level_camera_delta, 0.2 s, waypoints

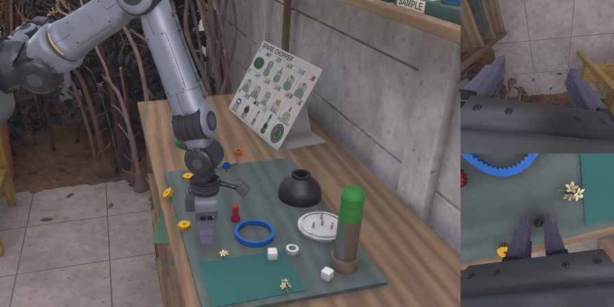R -57 683 936, -1 100 0, 11 0 -99, 23. L -656 576 1734, 0 100 0, -100 0 3, 94. Base. Camera 716, 0 45 89, 100 0 0

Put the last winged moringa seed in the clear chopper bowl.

R500506499500499500487 L500500500 B500500500
